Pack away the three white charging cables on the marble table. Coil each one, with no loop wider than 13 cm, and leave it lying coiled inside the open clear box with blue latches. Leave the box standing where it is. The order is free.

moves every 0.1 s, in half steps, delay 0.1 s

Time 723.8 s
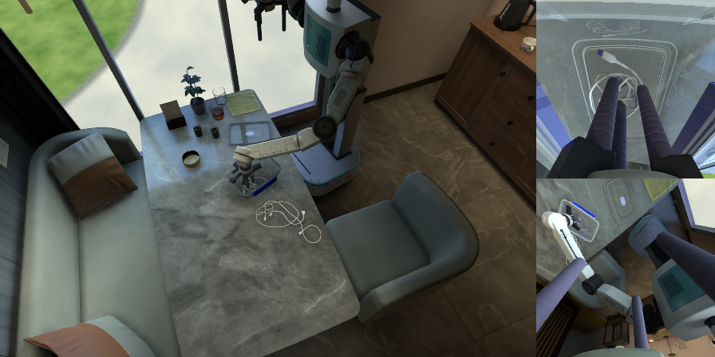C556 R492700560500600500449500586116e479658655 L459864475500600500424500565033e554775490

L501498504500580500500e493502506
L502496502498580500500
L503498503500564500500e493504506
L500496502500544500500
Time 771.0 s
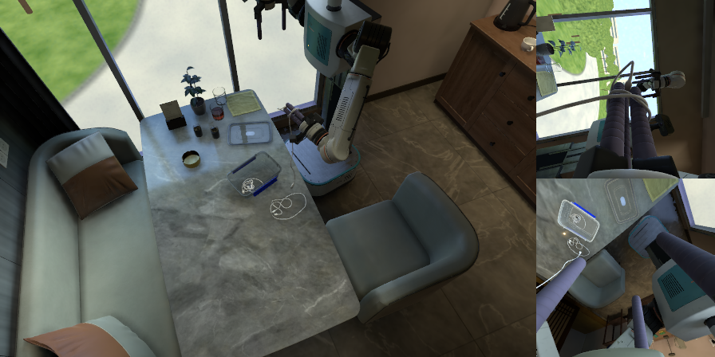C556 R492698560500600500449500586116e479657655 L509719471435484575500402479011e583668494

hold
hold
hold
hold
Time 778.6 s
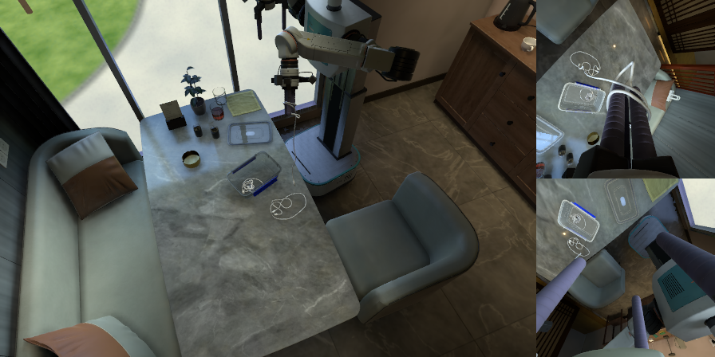C556 R493698560500600500449500586116e479657655 L512724463503579439489439421011e608684482

L510518524503436495500e423428550
L508518525503434497500e421432557
L508520527506430499500e419442559
L511520528508426498500e417454560
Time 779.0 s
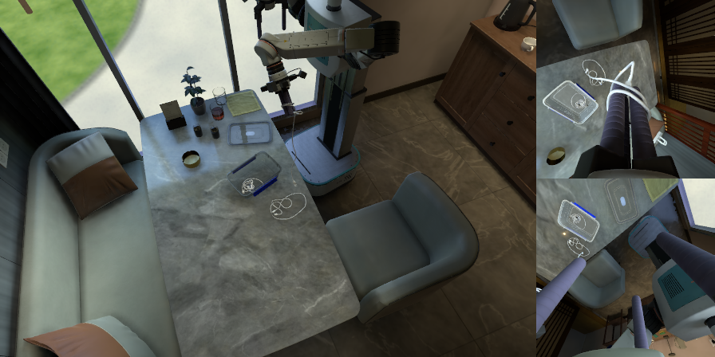C556 R493698560500600500449500586116e479657654 L514729468534580450527441424011e592668494

L510520526508422498500e416466556
L509520521508416500500e418480547
L508518517509412502500e426492535
L509514510507410503500e438504524
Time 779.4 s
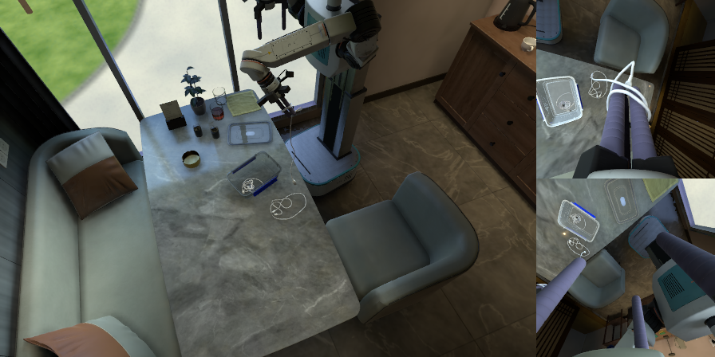C556 R492698560500600500449500586116e479657654 L515734472556581485567444451011e575659506

L508510506507408505500e451510511
L505508505508406506500e469514499
L505506505508404506500e489514486
L503504503510402506500
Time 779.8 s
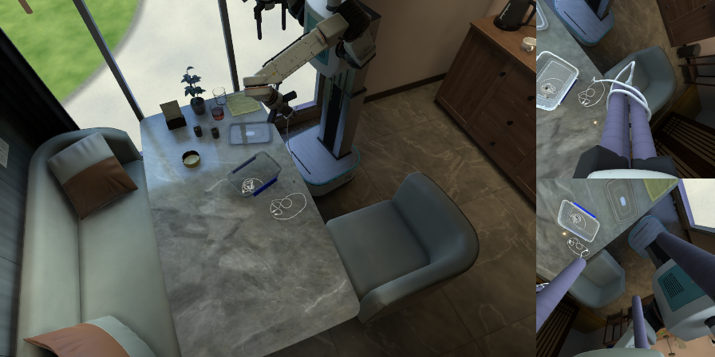C556 R492698560500600500449500586116e479657654 L516736473548583528585448505011e566660510

L498496500513400505500e526514470
L493488497524402505500
L490480494534406507500
L487474495550414511500
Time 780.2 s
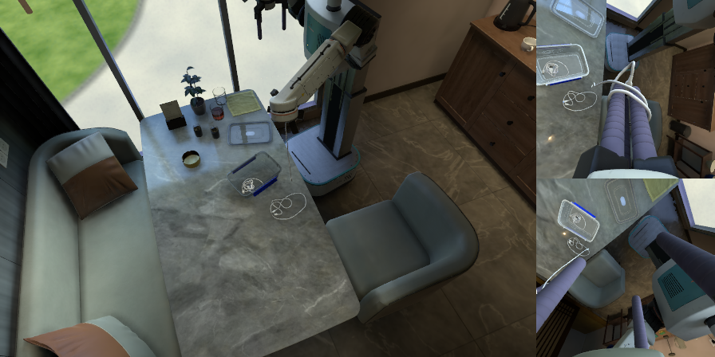C556 R493698560500600500449500586116e479657654 L515735471510577563562446556010e572662504

L485472495560426521500
L485476495566440530500
L487478499567452534500
L488478501566460536500
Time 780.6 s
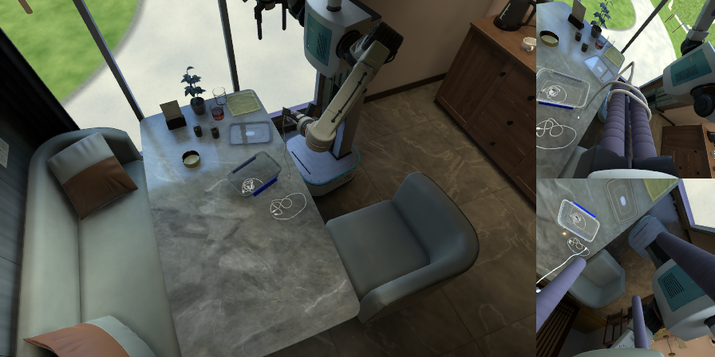C556 R493698559500600500449500586116e479657655 L512730469460538583542427554010e591670492

L488478501565468534500
L492482502556478528500
L494486501537488520500
L497492503519494510500
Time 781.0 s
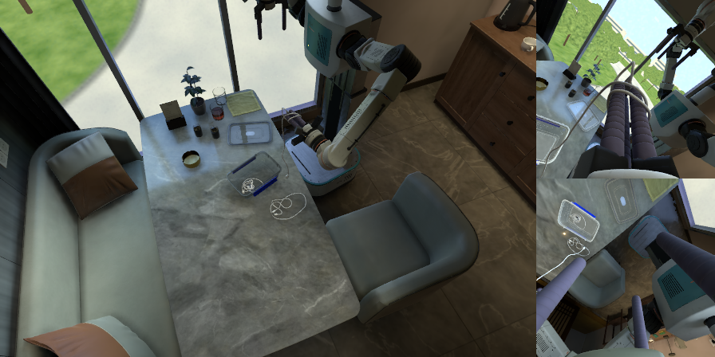C556 R493698559500600500449500586116e479657655 L510727468439489579551419528010e608685482

hold
hold
hold
hold
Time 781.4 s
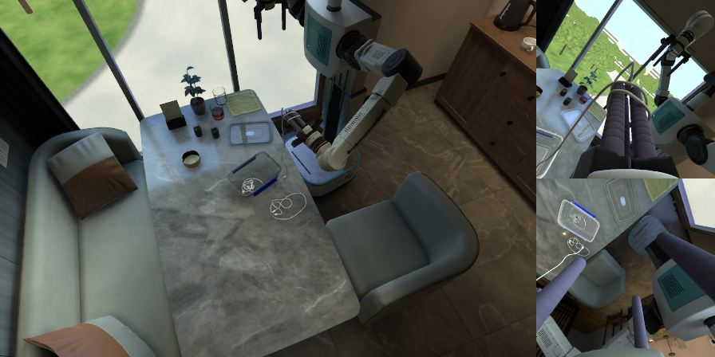C556 R492698560500600500449500586116e479657655 L509726468438483577553419525011e610688480

hold
hold
L501496504
L501496504500500502500
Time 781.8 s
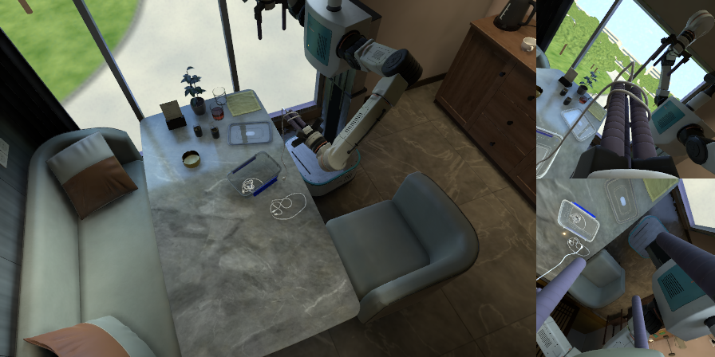C556 R493698559500600500449500586116e479657655 L510726468438484577553419525011e610688480

hold
L503498503500500500500
L503498505501500504500
L502498508505498511500
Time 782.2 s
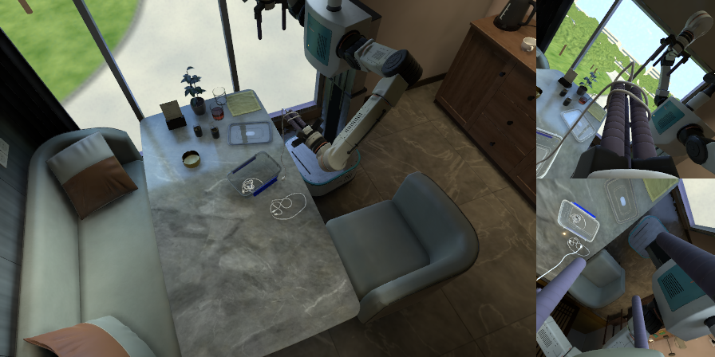C556 R493698560500600500449500586116e479657655 L510726468439483577554419525011e610689480

L502498508508494527500e505532485
L504498509505486548500
L504500509495480561500
L503498505481472562500e505544485
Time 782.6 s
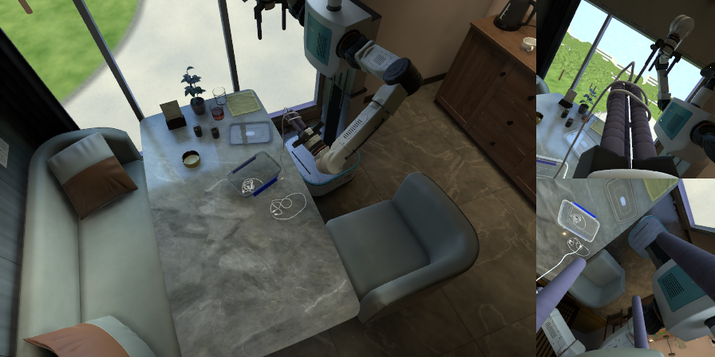C556 R492698560500600500449500586116e479657655 L510726469441464572572436527010e613695477

L501498504471468560500
L499496506462466558500e492512494
L501496506457464555500e487496499
L501496504455462553500e482486502
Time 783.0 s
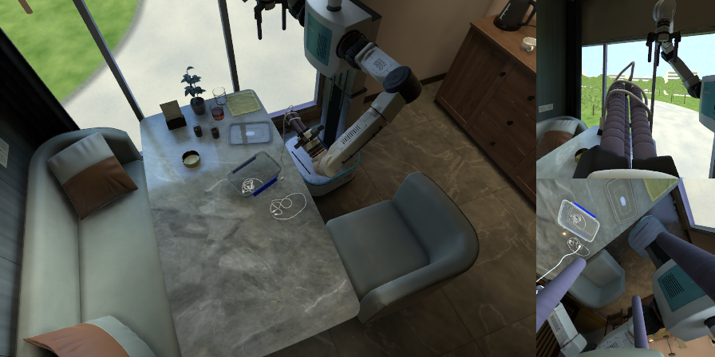C556 R493698560500600500449500586116e479657655 L510726469443454568581482556010e613702475

L500496502453462554500
L500496502453462554500e490494500
L502496502453462554500
L503494503453462554500e490492500
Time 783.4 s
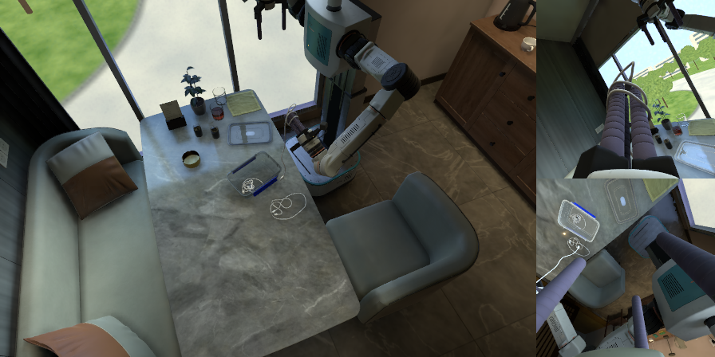C556 R493698560500600500449500586116e479657655 L510726469442454567557535574010e611699476

L503494503453462554500
L503492503449464555500e486492501
L502492502445466556500e484490502
L500490498439468557500e480492501
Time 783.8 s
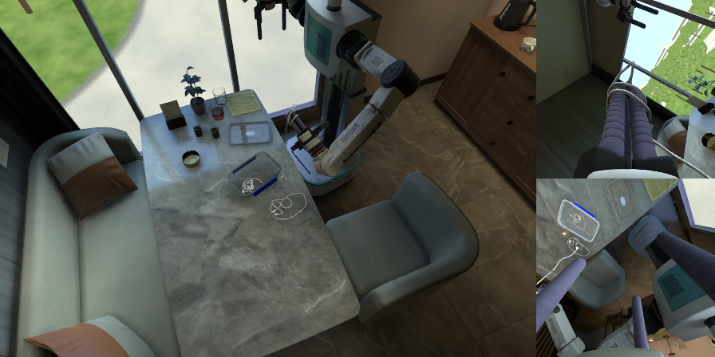C556 R493698560500600500449500586116e479657655 L510725469442456568513578562011e610696476

L499488494434472560500e473492500
L498486492431476565500e469494499
L496484491428480570500e464498496
L496486491429484574500e464506494
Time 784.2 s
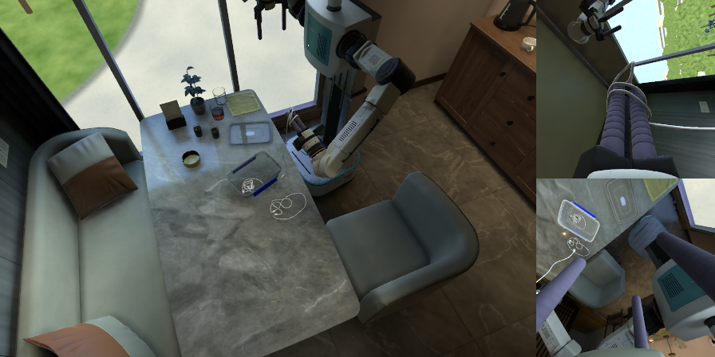C556 R493698560500600500449500586116e479657655 L510723466446466577462591514010e605694477

L498488492432490579500e461514492
L498488492437494582500e462522488
L498490492441496585500e466528487
L501494496448496588500e467526489
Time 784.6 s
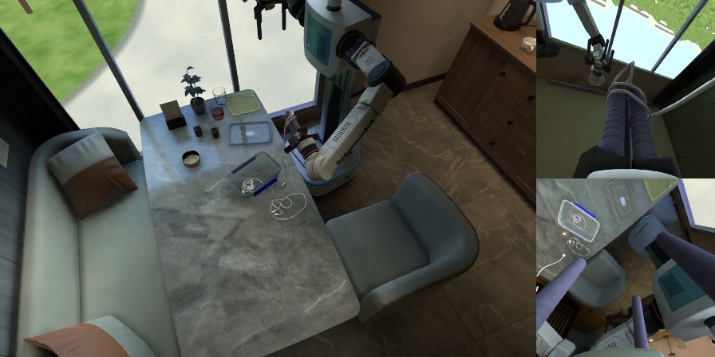C556 R492698560500600500449500586116e479657655 L509721463458479588417548472010e598696476

L504496499454494588500
L505496503460492585500
L505498505465488580500e484498502
L504500507466488577500
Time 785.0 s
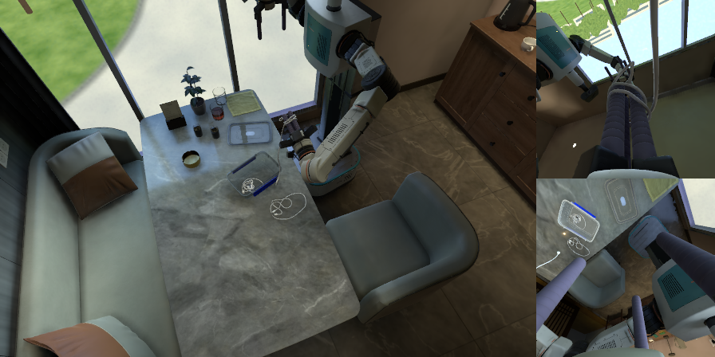C556 R493698559500600500449500586116e479657655 L509721462465485592410476462010e594699474

L502500510466488577500
L502502508468490577500
L501502506470490575500e482496502
L501504504469490573500
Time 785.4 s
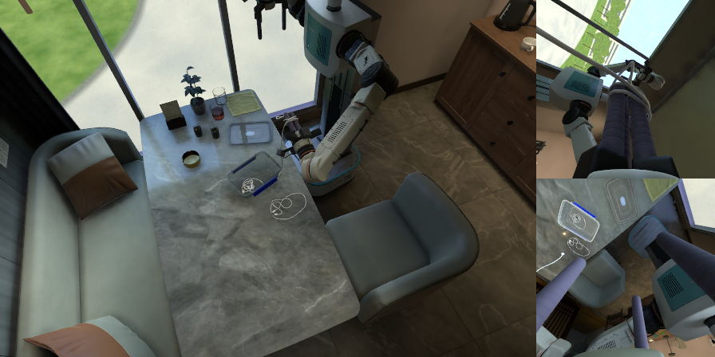C556 R493698560500600500449500586116e479657655 L510722463465487593444423469010e591696475

L501502506469490573500
L501502506471490572500
L499502506471492570500
L499502506476494555500
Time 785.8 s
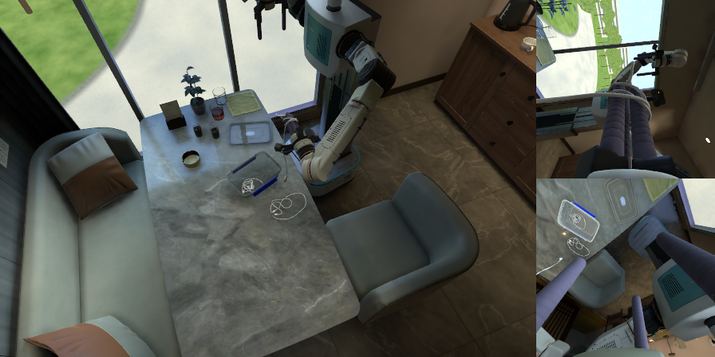C556 R493698560500600500449500586116e479657655 L509723462465489593497401487010e589694477

L499498504485496534500e503512495
L501498504494498518500
hold
hold
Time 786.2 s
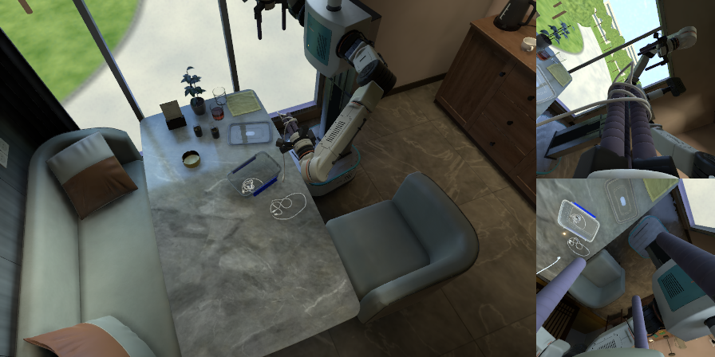C556 R493698560500600500449500586116e479657655 L509723462465489593520402496010e589695476

hold
hold
L501496506498500500500
hold
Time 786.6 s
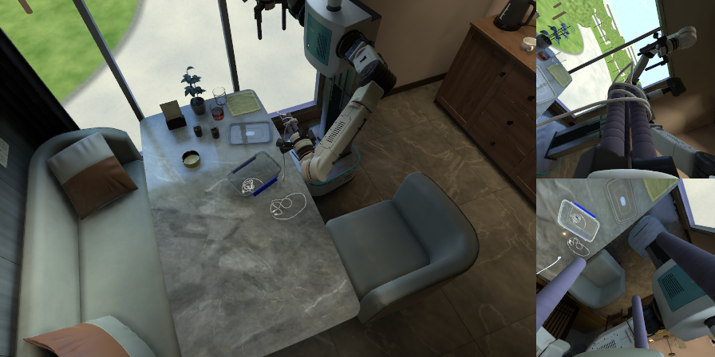C556 R493698560500600500449500586116e479657655 L509723462465489593520402496010e589695476

hold
L501498506
hold
hold
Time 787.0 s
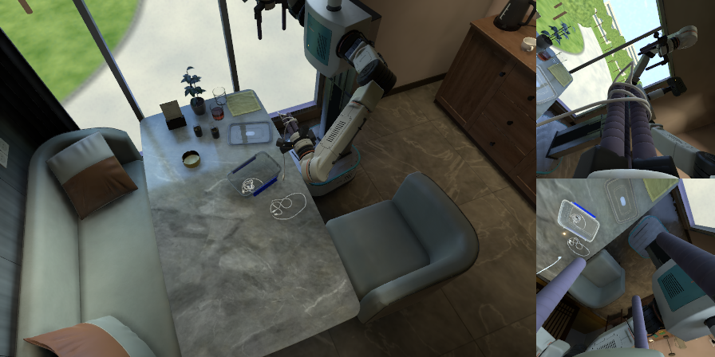C556 R493698560500600500449500586116e479657655 L509723462465490593520402497010e589694476

Le505514495
Le512520491
Le514522491
Le514524491
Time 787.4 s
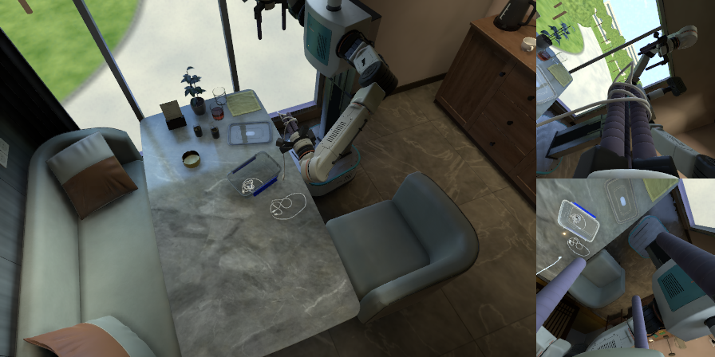C556 R492698560500600500449500586116e479657655 L509723463465490593520402497010e591696475

Le514526491
Le514526491
Le512526491
Le512528491
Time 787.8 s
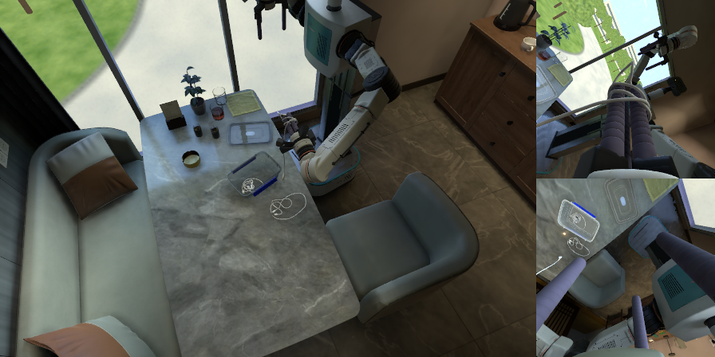C556 R493698560500600500449500586116e479657655 L509723463465490593520402497010e595700474

Le513528493
Le508528492
Le508530492
Le508530492
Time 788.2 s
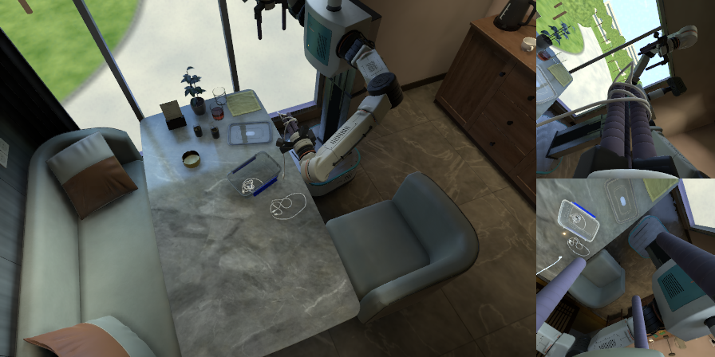C556 R493698560500600500449500586116e479657655 L509723463465490593520402497010e599705472

Le506530492
Le505526495
Le503526495
Le503526495
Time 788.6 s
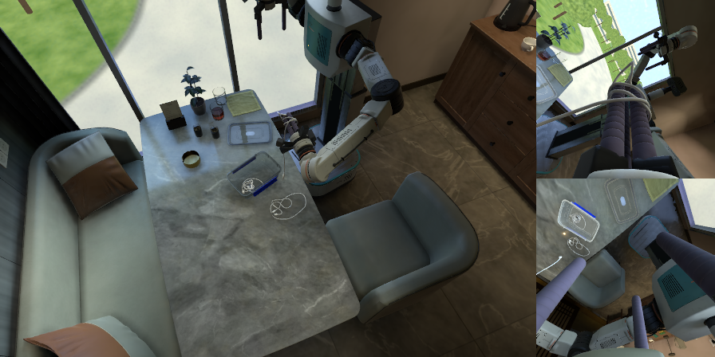C556 R493698560500600500449500586116e479657655 L509723463465490593520402497010e602711471

Le503524497
Le502522498
Le499526496
Le499528496
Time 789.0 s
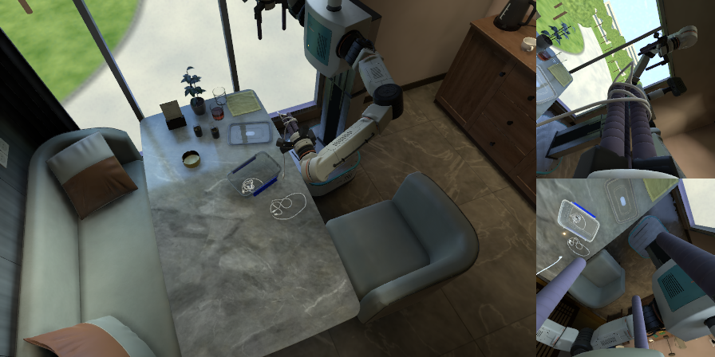C556 R493698560500600500449500586116e479657655 L509723463465490593520402497010e604717470

hold
hold
hold
L501496506
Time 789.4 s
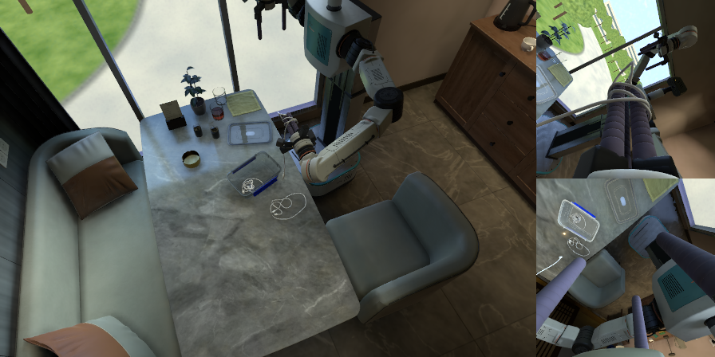C556 R493698560500600500449500586116e479657655 L509723462465490593520402497010e605720470

L501496506500498500500
L500496502497492497500
L502498500492482494500
L503498495488472492500
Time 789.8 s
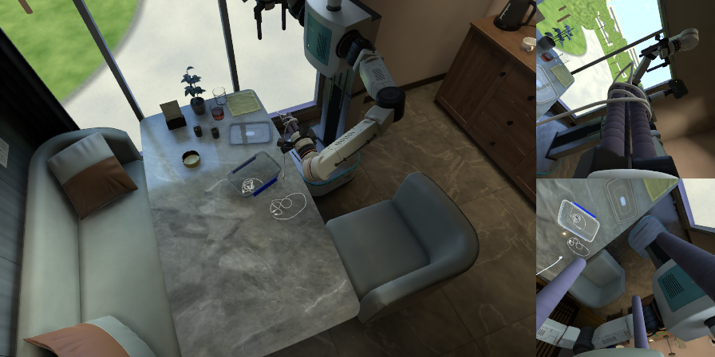C556 R492698560500600500449500586116e479657655 L509723462461492592518402499010e606720470

L505498493485466489500
L504500491483462487500
L502502491482462486500
L502500491481462482500
